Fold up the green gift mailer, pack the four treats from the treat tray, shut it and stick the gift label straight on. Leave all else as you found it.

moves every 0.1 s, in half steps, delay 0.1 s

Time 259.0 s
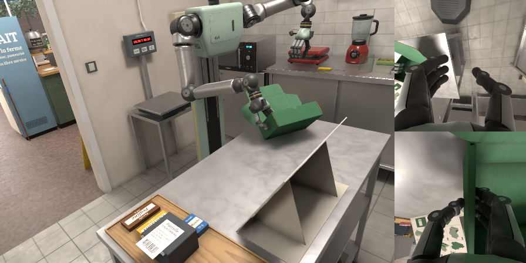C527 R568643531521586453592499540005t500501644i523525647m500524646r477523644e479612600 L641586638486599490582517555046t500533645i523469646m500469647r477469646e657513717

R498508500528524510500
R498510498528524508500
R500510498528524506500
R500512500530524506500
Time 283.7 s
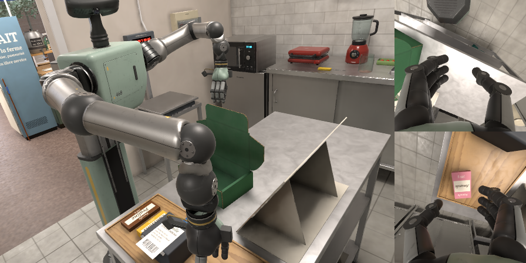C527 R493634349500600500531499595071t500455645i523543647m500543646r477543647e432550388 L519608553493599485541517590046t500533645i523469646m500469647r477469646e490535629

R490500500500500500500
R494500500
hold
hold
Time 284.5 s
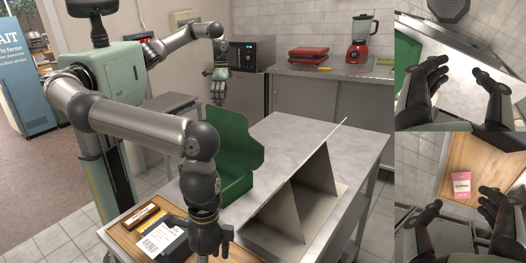C527 R493634349500600500530500595071t500455645i523543647m500543646r477543647e433550389 L518608553493599484541517590046t500533645i523469646m500469647r477469646e490535629

R492498502
hold
hold
R498526508
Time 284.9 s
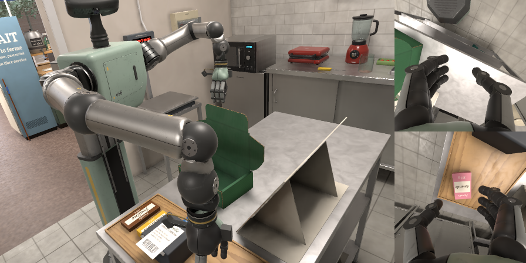C527 R492634348500600500530500595071t500455645i523543647m500543646r477543647e432550388 L518608553493599484541517590046t500533645i523469646m500469647r477469646e490535629

R498554514e504520502
R496564510e506518504
R496558504
R498554502
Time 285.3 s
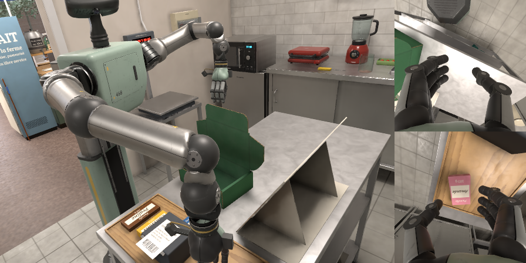C527 R492645350500600500531500595071t500455645i523543647m500543646r477543647e432554388 L518608553493599485541517590046t500533645i523469646m500469647r477469646e490535629

R496550502
R496542502
R496532502
R498518502
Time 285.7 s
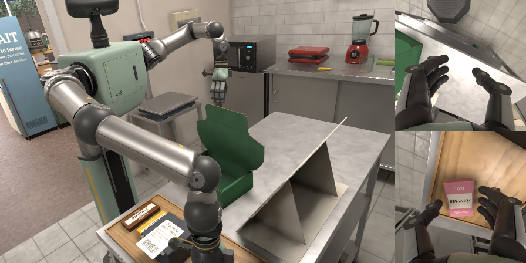C527 R492655350500600500531500595071t500455645i523543647m500543646r477543647e434560390 L518608553493599485541517590046t500533645i523469646m500469647r477469646e490535629

hold
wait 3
Rt500502500i500498500m500498500r500498500
R496500502t500505500i500495500m500495500r500495500
R496502502
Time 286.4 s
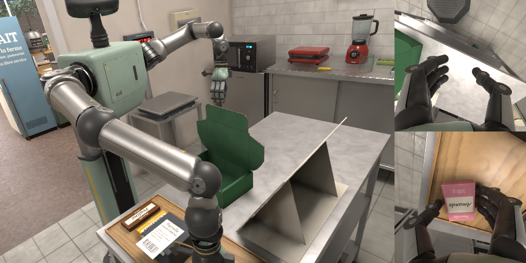C527 R492657350500600500531500595070t500456645i523543647m500543646r477542647e435561390 L518608553493599484541517590046t500533645i523469646m500469647r477469646e490535629

R496502502t500505500i500495500m500495500r500495500
Rt500505500i500495500m500495500r500495500
Rt500505500i500495500m500495500r500495500
Rt500505500i500495500m500495500r500495500
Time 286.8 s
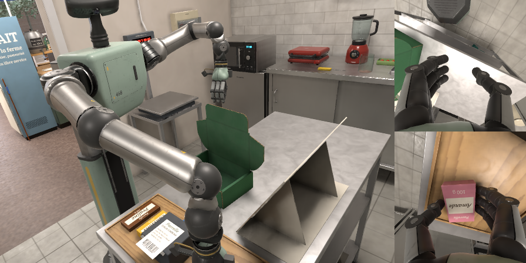C527 R492657350500600500531500595060t500460645i523537647m500538647r477537647e435561390 L518608553493599484541517590046t500533645i523469646m500469647r477469646e490535629

Rt500505500i500495500m500495500r500495500
Rt500505500i500495500m500495500r500495500
Rt500502500i500499500m500499500r500499500
Rt500506499i500497500m500498500r500498500
Rt500511498i500495499m500496499r500496499
R496494502t500512498m500495499r500495499
R496472502t500512498i500493499m500494499r500493499
